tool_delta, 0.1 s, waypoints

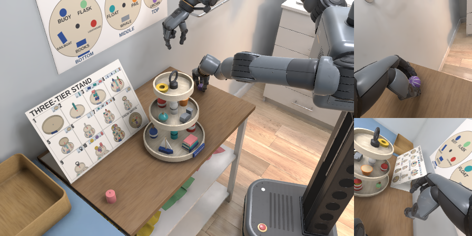R -10 666 1174, 0 100 0, -88 0 -47, 27, tips 17 16 123, 26 76 125, 6 44 74, -13 40 66. L 120 951 1263, 1 100 0, 31 0 -95, 32, tips 16 -22 124, 26 -69 125, 6 -70 124, -13 -40 60. Base. Camera 970, 0 68 74, 100 0 0

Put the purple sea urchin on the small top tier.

R500500499500500500501t499500500i500499500m500500500r500500498 L499510476500500500486t501489498i500507499m500504499r500499497 B500500500
